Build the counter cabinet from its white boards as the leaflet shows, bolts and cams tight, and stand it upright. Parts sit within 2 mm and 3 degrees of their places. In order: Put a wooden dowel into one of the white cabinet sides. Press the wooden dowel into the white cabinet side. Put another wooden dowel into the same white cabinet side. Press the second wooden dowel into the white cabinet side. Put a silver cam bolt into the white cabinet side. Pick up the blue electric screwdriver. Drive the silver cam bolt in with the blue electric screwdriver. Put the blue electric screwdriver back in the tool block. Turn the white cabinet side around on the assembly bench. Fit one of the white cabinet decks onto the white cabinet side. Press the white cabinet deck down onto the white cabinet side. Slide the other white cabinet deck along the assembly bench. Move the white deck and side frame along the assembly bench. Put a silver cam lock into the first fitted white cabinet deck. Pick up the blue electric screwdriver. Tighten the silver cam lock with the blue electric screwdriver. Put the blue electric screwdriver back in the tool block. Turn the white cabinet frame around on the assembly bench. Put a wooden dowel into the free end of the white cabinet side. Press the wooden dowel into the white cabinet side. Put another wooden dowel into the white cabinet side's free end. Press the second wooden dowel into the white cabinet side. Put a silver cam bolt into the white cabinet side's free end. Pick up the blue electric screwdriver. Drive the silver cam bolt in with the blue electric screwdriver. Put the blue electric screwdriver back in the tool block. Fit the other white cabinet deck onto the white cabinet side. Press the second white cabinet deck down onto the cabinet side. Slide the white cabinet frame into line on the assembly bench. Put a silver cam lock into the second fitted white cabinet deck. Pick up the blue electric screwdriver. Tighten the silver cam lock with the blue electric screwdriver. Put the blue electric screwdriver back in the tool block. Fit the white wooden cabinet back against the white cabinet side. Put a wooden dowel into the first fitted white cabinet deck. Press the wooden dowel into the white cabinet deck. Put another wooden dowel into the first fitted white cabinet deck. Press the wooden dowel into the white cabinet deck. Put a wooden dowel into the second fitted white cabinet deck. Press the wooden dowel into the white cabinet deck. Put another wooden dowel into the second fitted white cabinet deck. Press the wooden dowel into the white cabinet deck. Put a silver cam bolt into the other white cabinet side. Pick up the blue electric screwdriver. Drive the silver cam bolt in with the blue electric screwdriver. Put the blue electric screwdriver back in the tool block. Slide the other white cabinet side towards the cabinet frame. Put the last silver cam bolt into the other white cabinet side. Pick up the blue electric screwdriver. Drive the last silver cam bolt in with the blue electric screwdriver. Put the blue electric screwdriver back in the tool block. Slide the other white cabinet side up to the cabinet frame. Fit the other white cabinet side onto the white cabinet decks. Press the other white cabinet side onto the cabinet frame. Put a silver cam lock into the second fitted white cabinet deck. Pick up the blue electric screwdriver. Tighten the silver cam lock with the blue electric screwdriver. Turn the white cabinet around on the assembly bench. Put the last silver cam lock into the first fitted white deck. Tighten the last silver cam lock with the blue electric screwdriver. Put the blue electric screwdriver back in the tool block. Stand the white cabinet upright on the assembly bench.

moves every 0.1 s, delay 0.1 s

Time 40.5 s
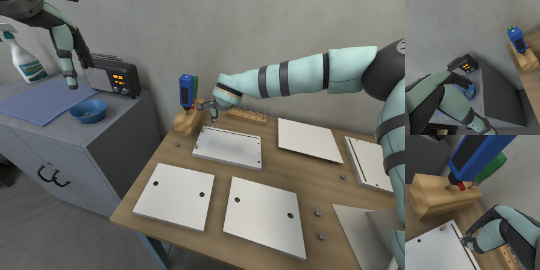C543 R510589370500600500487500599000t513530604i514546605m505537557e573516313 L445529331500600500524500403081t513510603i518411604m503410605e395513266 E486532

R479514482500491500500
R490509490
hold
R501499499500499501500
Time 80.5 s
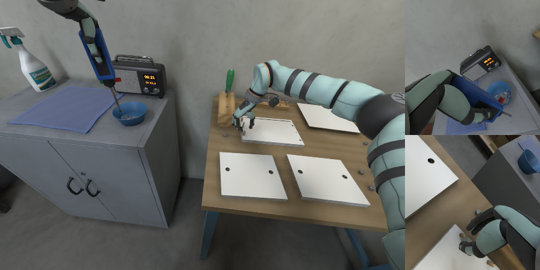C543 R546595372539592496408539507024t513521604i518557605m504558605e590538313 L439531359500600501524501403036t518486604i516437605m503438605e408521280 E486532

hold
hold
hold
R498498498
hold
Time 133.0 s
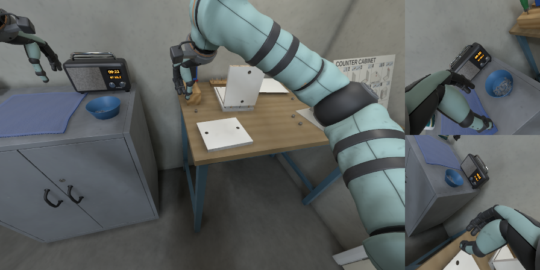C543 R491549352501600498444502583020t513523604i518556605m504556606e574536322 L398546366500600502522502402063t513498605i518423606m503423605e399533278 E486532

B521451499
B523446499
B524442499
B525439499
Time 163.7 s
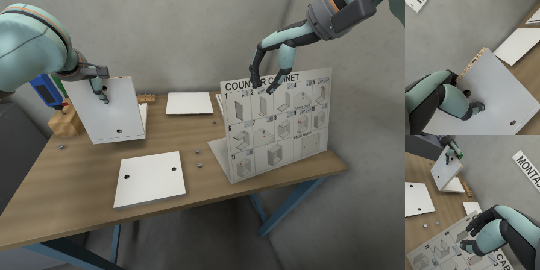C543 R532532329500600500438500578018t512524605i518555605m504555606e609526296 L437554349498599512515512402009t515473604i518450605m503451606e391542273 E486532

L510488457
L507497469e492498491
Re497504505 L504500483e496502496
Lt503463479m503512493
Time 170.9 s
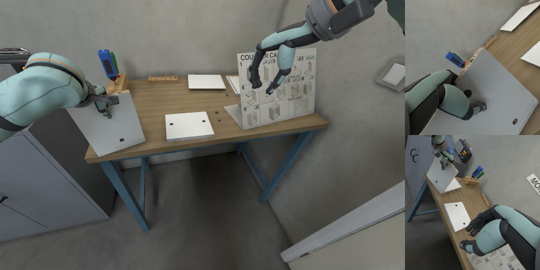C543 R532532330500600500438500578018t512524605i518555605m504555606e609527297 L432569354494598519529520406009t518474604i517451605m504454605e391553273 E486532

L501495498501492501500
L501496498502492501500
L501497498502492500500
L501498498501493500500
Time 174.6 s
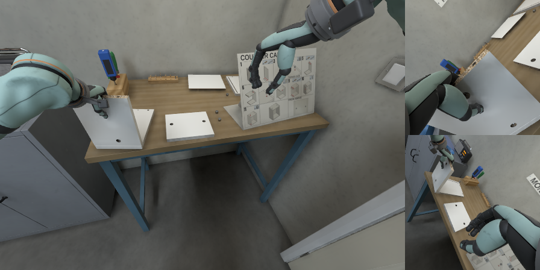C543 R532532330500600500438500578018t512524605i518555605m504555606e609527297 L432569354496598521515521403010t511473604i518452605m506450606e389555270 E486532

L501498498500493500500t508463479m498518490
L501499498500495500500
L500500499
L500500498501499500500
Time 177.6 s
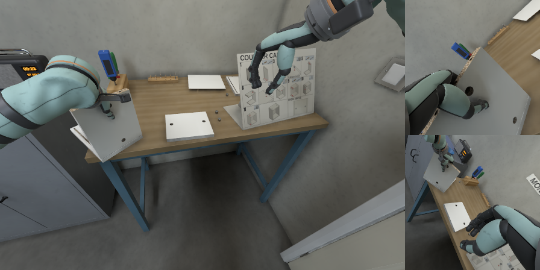C543 R532532330500600500438500578018t512524605i518555605m504555606e608527297 L432571354491598518542520412010t523475604i518450605m503456604e394553276 E486532

Lt500501500i500498500m500497500
Lt499504500i500495500m500493500
Lt494509500i500488500m500486501
Lt491512500i500485499m500484501
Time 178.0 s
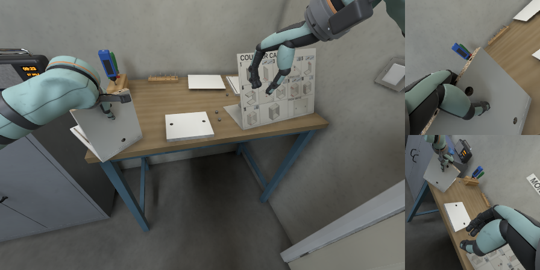C543 R532532330500600500438500578018t512524605i518555605m504555606e608527297 L432571354491598519542521412017t522478604i517446605m503451604e393553275 E486532

Lt492507500i500486499m501488501
Lt495502500i500493500
Li500501500
Li500504500m500499500
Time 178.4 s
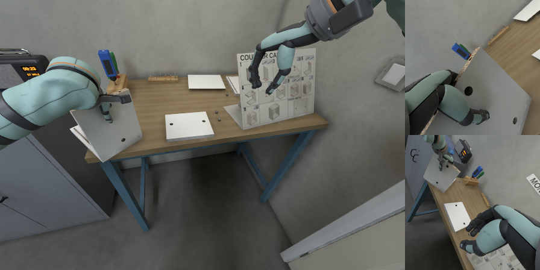C543 R532532330500600500438500578018t512524605i518555605m504555606e608527297 L432571354490598519542521412039t514486604i518432605m503437605e393553275 E486532

Lt499499500i500504500
hold
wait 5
L500498498
L501498498499496499500
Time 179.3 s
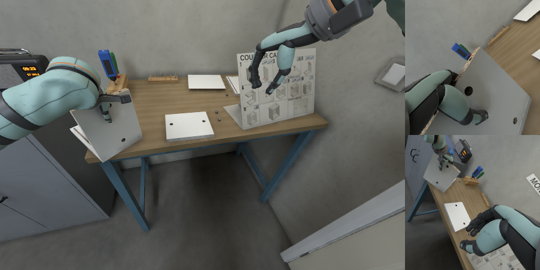C543 R532532330500600500438500578018t512524605i518555605m504555606e608527297 L432571354490598519542521412036t513485604i517436605m503437605e393553275 E486532

L501498499499491499500
L501498499499488499500
L502498499498486498500
L501498499498486498500
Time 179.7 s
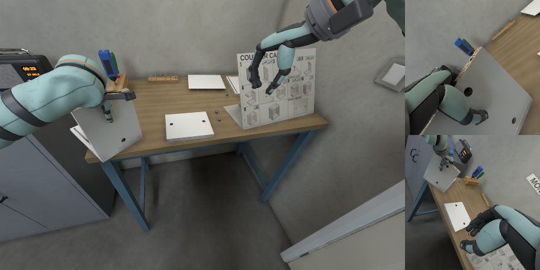C543 R532532330500600500438500578018t512524605i518555605m504555606e608527297 L433570354490598516554518418036t513485604i517436605m503437605e397550279 E486532

L501499499498486499500
L501499499498486499500
L501498499498486498500
L501499499499488499500
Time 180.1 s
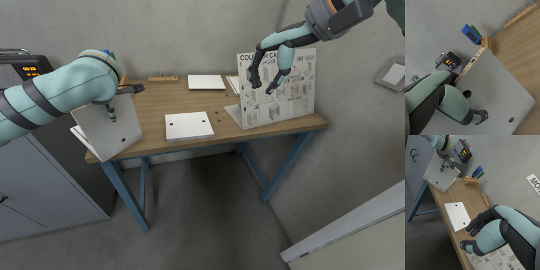C543 R532532330500600500438500578018t512524605i518555605m504555606e608527297 L433571354490599510571514431036t513485604i517436605m503437605e403546282 E486532

L501499499499491499500
hold
hold
hold
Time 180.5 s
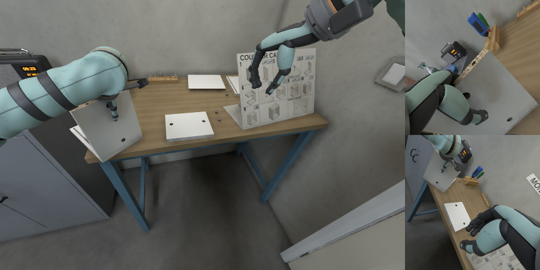C543 R532532330500600500438500578018t512524605i518555605m504555606e608527297 L433571354490599507578512439036t513485604i517436605m503437605e405545284 E486532

hold
L499499499
L499500499500499500500
hold
hold
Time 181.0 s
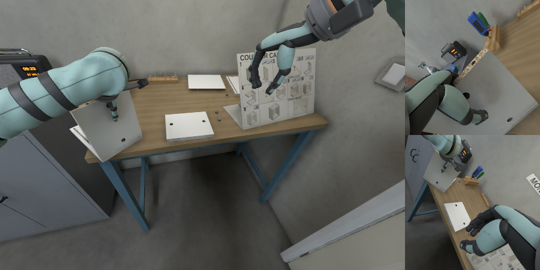C543 R532532330500600500438500578018t512524605i518555605m504555606e608527297 L433571354490599507579512440036t513485604i517436605m503437605e405545284 E486532

hold
L499497497t500495500i500504500m500504500
L500496497
Li500504500m500504500
Lt500496500i500504500m500504500
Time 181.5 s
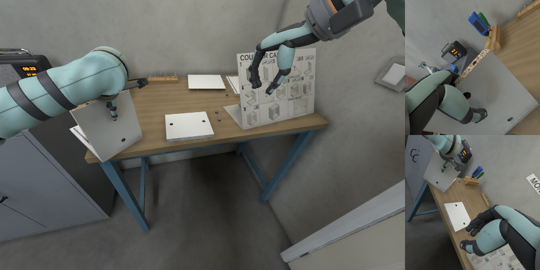C543 R532532330500600500438500578018t512524605i518555605m504555606e608527297 L433571354490599507579513440028t513481605i517440605m503441605e405544284 E486532

Lt500496500i500504500m500504500
Lt500496500i500504500m500504500
L499498498t500496500i500504500m500504500
Lt500496500i500504500m500504500
Lt500496500i500504500m500504500
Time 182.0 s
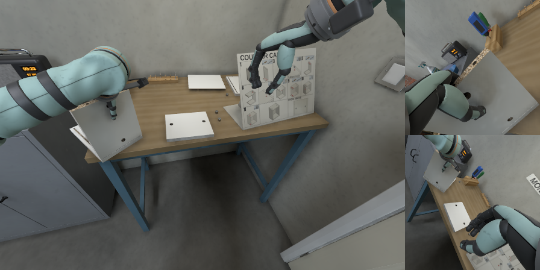C543 R532532330500600500438500578018t512524605i518555605m504555606e608527297 L433571354490599507579512440019t513476605i517445605m503445605e405544283 E486532

Lt500495500i500504500m500504500
Lt499500500i500504500m500505500
Li500504500m500499500
Lt500492498i500503499m500502499
Lt502481493i500509496m500505497
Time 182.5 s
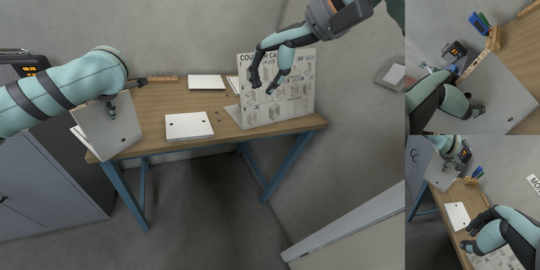C543 R532532330500600500438500578018t512524605i518555605m504555606e608527297 L433571354490599507579512440013t513474605i518449605m503448605e405544283 E486532

L500498498t503472488i499515493m501509496
L500495499t503472487i499516493m501509496
L499492499t503473488
L500489498
L500486497
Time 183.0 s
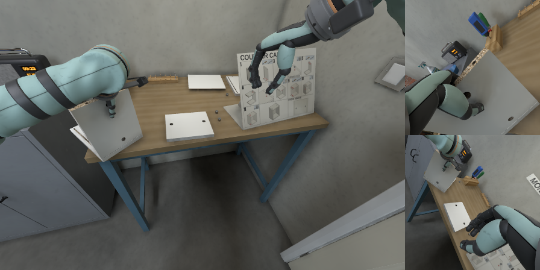C543 R532532330500600500438500578018t512524605i518555605m504555606e608527297 L433569354490599507579512440010t513472604i517449605m504449605e405543283 E486532

L500484497i500517493m500510496
L500484498
L500483498
L500484498e504499502
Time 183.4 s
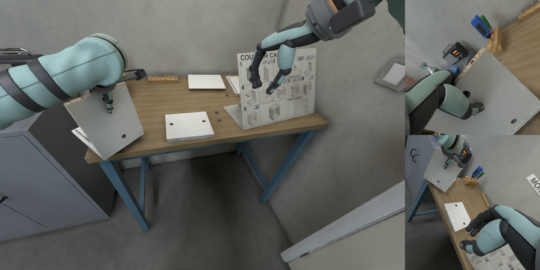C543 R532532330500600500438500578018t512524605i518555605m504555606e609527297 L433564354490599507579512440010t513472604i517449605m503449606e406539283 E486532

L500486498501501501500e503501502
L500490498e502499501
L500492498
hold
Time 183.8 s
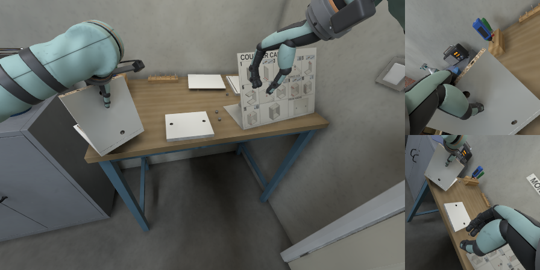C543 R532532330500600500438500578018t512524605i518555605m504555606e609527297 L433561354491599507578511439010t513472604i517449605m503448606e406538283 E486532

hold
hold
L500496497502501501500
L500496497502503502500
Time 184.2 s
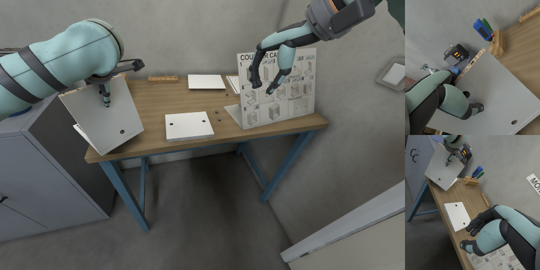C543 R532532330500600500438500578018t512524605i518555605m504555606e609527297 L433560354491599507578512438010t513472604i517449605m503448606e406539283 E486532

L500496498501505502500
L499496498501506501500
L499496497501507501500
L500497497501507501500
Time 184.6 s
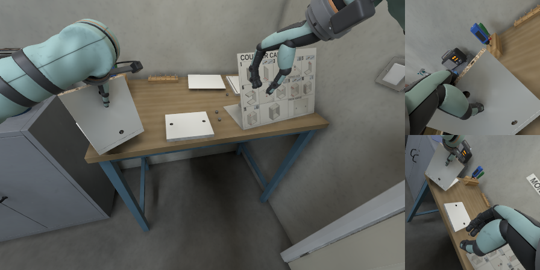C543 R532532330500600500438500578018t512524605i518555605m504555606e609527297 L433560354490599508572513432010t513472604i517449605m503448606e404541282 E486532

L500496497501507501500
L499496497501507500500
L499496497501507500500
L499496498501507501500
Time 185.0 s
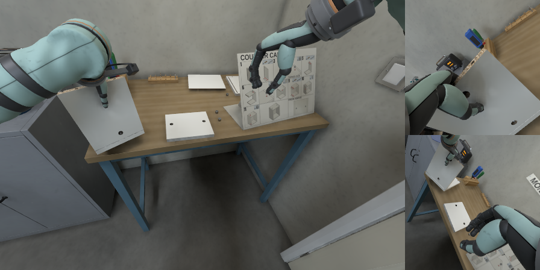C543 R532532330500600500438500578018t512524605i518555605m504555606e609527297 L433560354492599509564512424011t512472604i517449605m503448606e401544281 E486532

L500497498501507501500t505474489m501511494
L500496497502507501500
L500496497502506501500
L500496497501506501500
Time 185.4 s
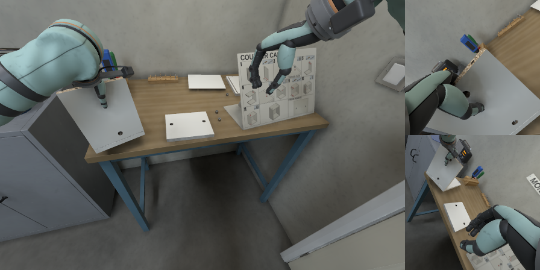C543 R532532330500600500438500578018t512524605i518555605m504555606e609527297 L433561354492599510556513418011t513472604i517449605m504449605e399546280 E486532

L500496498501507500500
L499496498501507500500
L499497497501507501500
L500496497502507501500
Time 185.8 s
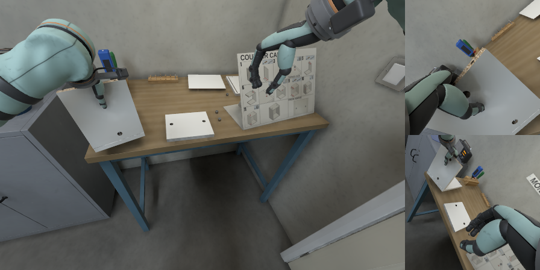C543 R532532330500600500438500578018t512524605i518555605m504555606e609527297 L432561353494599510547512413011t513472604i517450605m504449605e397548278 E486532

L500496498502507500500
L500496498501507500500
L499496497501507501500
L499496497501506501500
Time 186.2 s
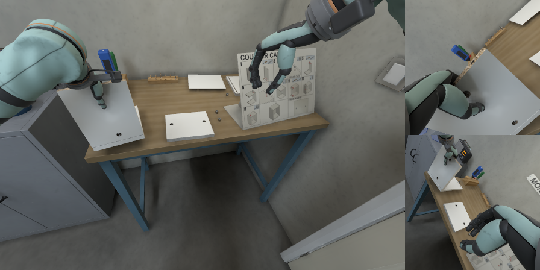C543 R532532330500600500438500578018t512524605i518555605m504555606e609527297 L432561353495599511537513408011t514472604i517449605m504449605e395550277 E486532

L499497498501506500500
L500496498502507500500
L500496497502506500500
L500496497501504500500
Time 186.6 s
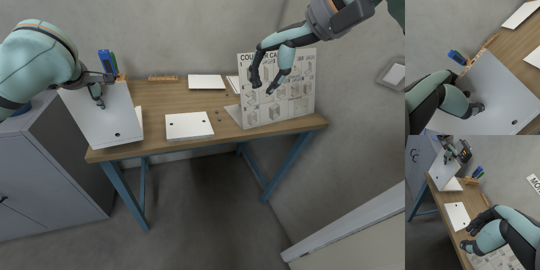C543 R532532330500600500438500578018t512524605i518555605m504555606e609527297 L432561353496599512529513405011t514472604i517449605m504449605e394551275 E486532

hold
hold
hold
hold
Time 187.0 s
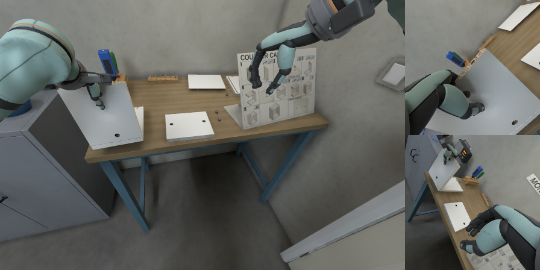C543 R532532330500600500438500578018t512524605i518555605m504555606e609527297 L432561353496599512527512405011t514472605i517449605m504449605e394551275 E486532

hold
L501495498
hold
L501496498
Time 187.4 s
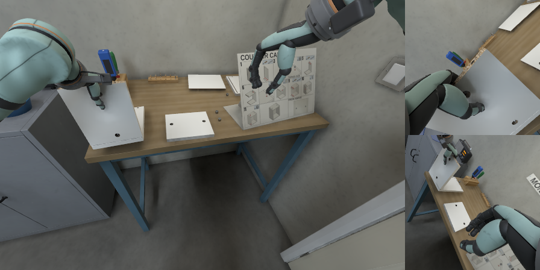C543 R532532330500600500438500578018t512524605i518555605m504555606e609527297 L432561353496599512527512405011t514472605i517449605m504449605e394551275 E486532

hold
hold
L500502498502502500500
L499508499502504500500
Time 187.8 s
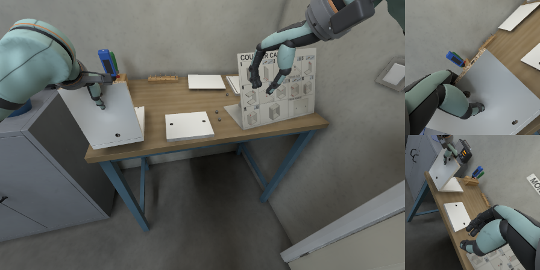C543 R532532330500600500438500578018t512524605i518555605m504555606e609527297 L432562353497599512526512404011t514472604i517449605m504449605e393552275 E486532

L499511499e500515499
L500513498
L501512498
L500509498
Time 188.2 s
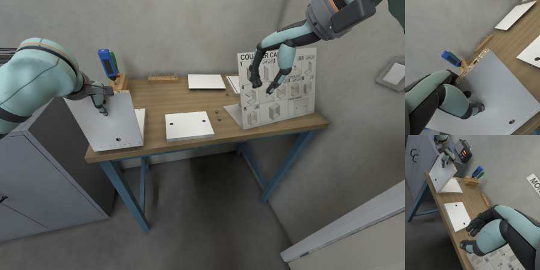C543 R532532330500600500438500578018t512524605i518555605m504555606e609527297 L432568353497599513524513404010t514472604i517449605m504449605e393558274 E486532

L500504498
L500500499
L500498499500500500500
hold
L500499499499500500500t503480492i500512495m500508496
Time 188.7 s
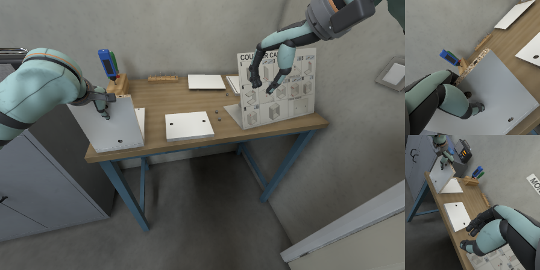C543 R532532330500600500438500578018t512524605i518555605m504555606e608527297 L432570353497599513524513404010t514472605i517450605m504449605e393559274 E486532

Lt501493498i500504499m500503499
Lt500501500i500499500m500499500
Lt500501500i499499500m500499500
Lt500502500i499498500m500498500
Lt500502500i500498500m500498500
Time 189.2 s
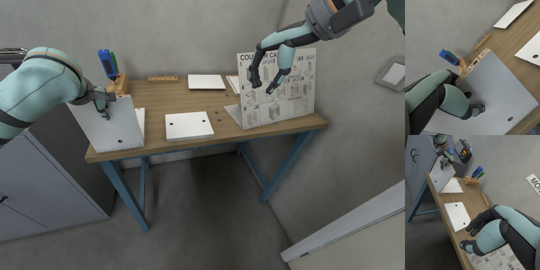C543 R532532330500600500438500578018t512524605i518555605m504555606e608527297 L432570354497599512524512404015t514475605i517447605m505447605e393559274 E486532

Lt500506500i500494500m500494500
Lt500511500i500489500m500489500
Lt499511500i500489500m499489500
hold
hold
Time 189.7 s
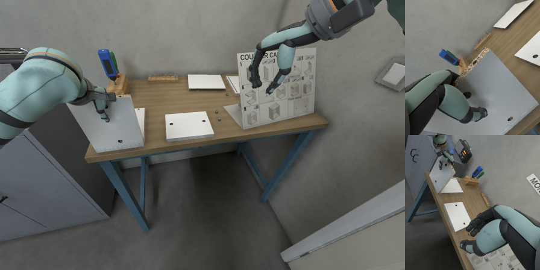C543 R532532330500600500438500578018t512524605i518555605m504555606e608527297 L432570354497599512524512404035t513485605i517437605m504437605e393559274 E486532

hold
hold
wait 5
L499496498
L499484498
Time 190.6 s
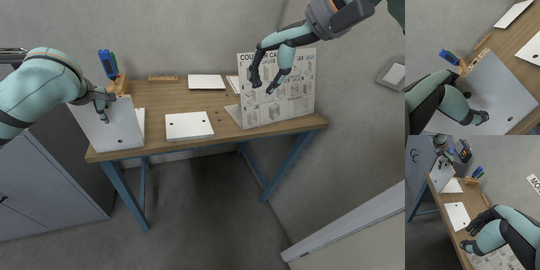C543 R532532330500600500438500578018t512524605i518555605m504555606e608527297 L432570353497599512524512404040t513487605i518435605m504435605e393558274 E486532

L500472499
L500466499
L500465499
L500465498
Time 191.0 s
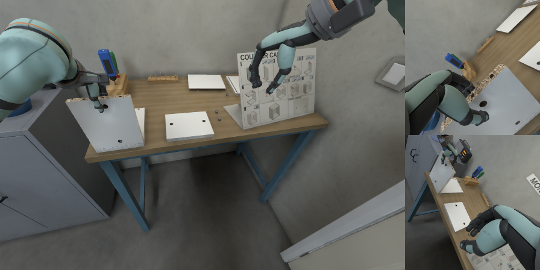C543 R532532330500600500438500578018t512524605i518555605m504555606e608527297 L432557354497599512524512404040t513487605i518435605m504435605e394550276 E486532

L500467498
L500479498
hold
hold
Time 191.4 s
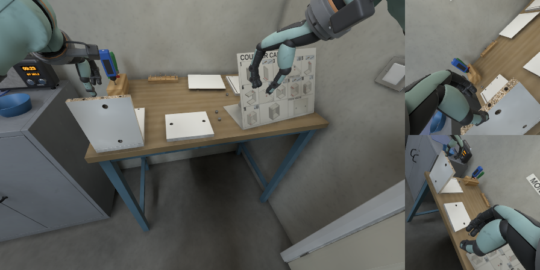C543 R532532330500600500438500578018t512524605i518555605m504555606e608527297 L432548353497599512524512404040t513487605i518435605m504435605e395545277 E486532

hold
hold
hold
L499499499
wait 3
B500502498
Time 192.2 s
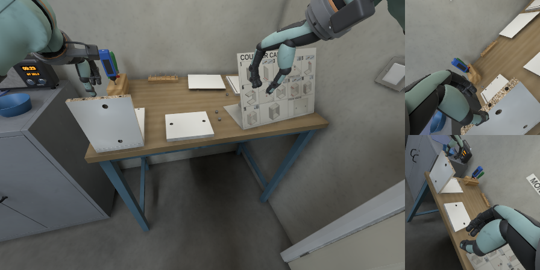C543 R532532330500600500438500578018t512524605i518555605m504555606e608527297 L432549354497599512524512404040t513487605i518435605m504435605e395545277 E486532

B500509492
B501518483
B502528473
B503537464
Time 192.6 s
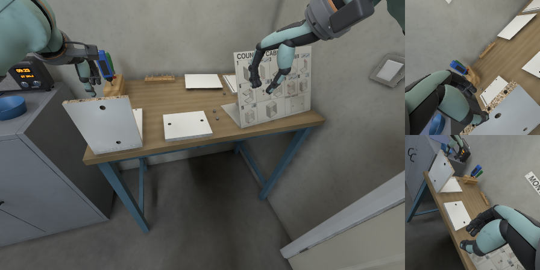C543 R532532330500600500438499578018t512524605i518555605m504555606e606527297 L431548353496599512524513404040t513487605i518435605m504435605e393545277 E486532

B504544457
B504551451
B505557445
B506562440
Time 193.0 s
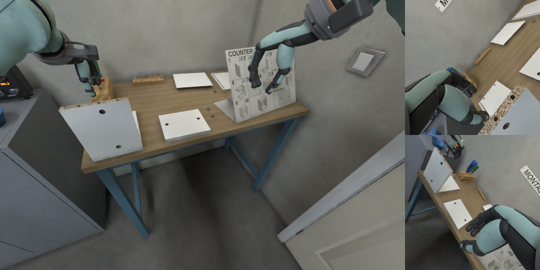C543 R532532330500600500438499578018t512524605i518555605m504555606e608527297 L431549354497599512524512404040t513487605i518435605m504435605e395545277 E486532

L499499499 B507565437
B507567435
B507568434
B507567434
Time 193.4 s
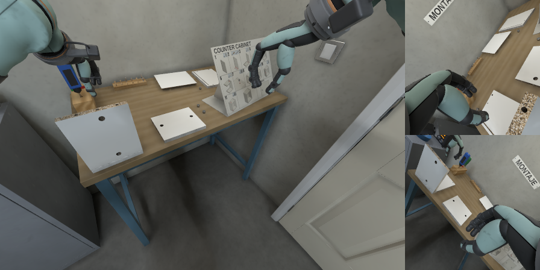C543 R532532330500600500438500578018t512524605i518555605m504555606e608527298 L432549354497599512524512404040t513487605i518435605m504435605e396545278 E486532

B507565436
B507561440
B506557445
B504551450
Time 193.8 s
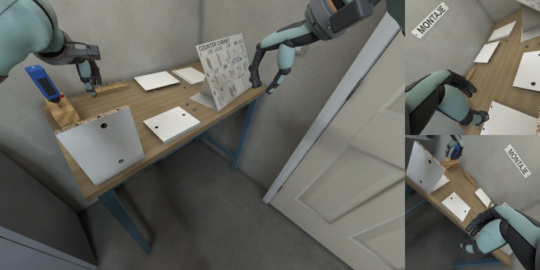C543 R532532330500600501438500578018t512524605i518555605m504555606e609527298 L432549354497599512524512404040t513487605i518435605m504435605e396545278 E486532

B503544457
B503536465
B502527474
B501518482
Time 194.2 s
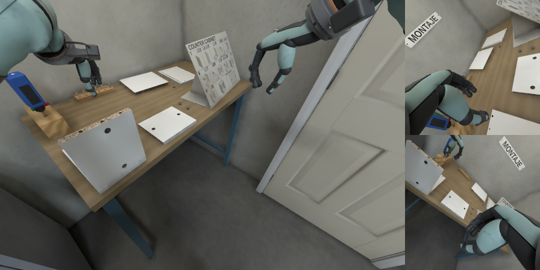C543 R532532330500600501438500578018t512524605i518555605m504555606e610527298 L432549354497599512524512404040t513487605i518435605m504435605e397545278 E486532

B501509491
hold
hold
hold
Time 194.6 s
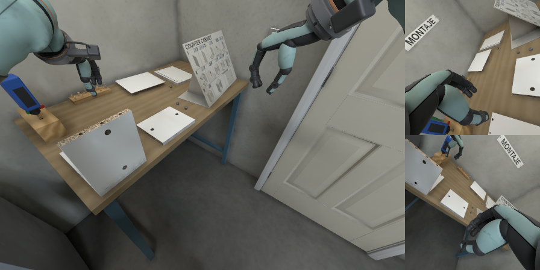C543 R532532330500600500438500578018t512524605i518555605m504555606e608527297 L432549354497599512524512404040t513487605i518435605m504435605e396545277 E486532

hold
hold
hold
hold
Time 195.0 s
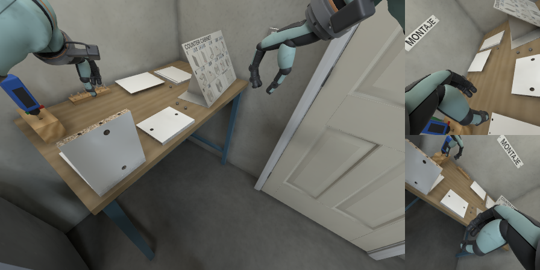C543 R532532330500600500438500578018t512524605i518555605m504555606e609527297 L432549354497599512524512404040t513487605i518435605m504435605e396545277 E486532

hold
hold
Lt500501500i500498500m500499500
Lt500507501i501491502m500495501
Lt500515500i502484501m501486501
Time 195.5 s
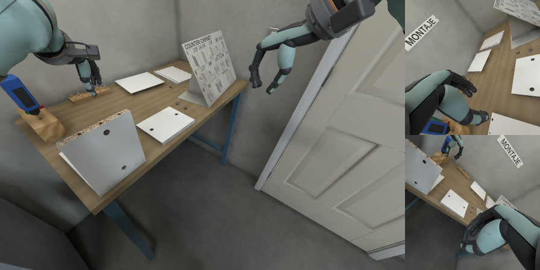C543 R532532330500600500438500578018t512524605i518555605m504555606e608527297 L432549354497599512524512404043t513488605i518432606m504433605e395545277 E486532

Lt500520499i502483500m501480501
Lt500518498i502485497m502481499
hold
hold
